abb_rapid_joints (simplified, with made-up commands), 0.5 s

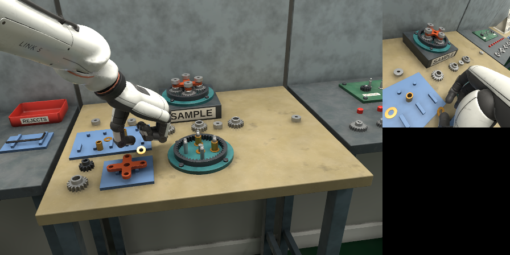R joints 12 7 111 -39 41 60, 631 -157 880, 14 18 -97, 51 -86 -9, 11, tips 24 44 155, 25 90 157, 9 62 105, -14 57 94, -30 56 85. Torso joints 363. Base. Camera -70 -291 1289, 88 1 -47, -2 -100 -6
MoveAbsJ [12.4,6.6,111.4,-39.0,40.8,60.5], v10, fine, tool0;
g_MoveTo 10.6;
Set_thumb [24.2,44.2,154.8];
Set_index [25.1,90.4,156.5];
Set_middle [8.7,61.6,105.2];
Set_ring [-14.2,57.1,93.6];
Set_little [-30.4,55.8,84.8];
Set_torso [363.0];
Set_base [0.0,0.0,0.0];

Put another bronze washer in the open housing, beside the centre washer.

MoveAbsJ [8.5,6.7,113.4,-52.9,44.9,83.8], v150, fine, tool0;
g_MoveTo 10.4;
Set_thumb [24.3,44.2,154.8];
Set_index [24.9,89.9,156.8];
Set_middle [8.7,61.4,105.8];
Set_ring [-14.1,57.6,93.8];
Set_little [-30.0,55.9,84.8];
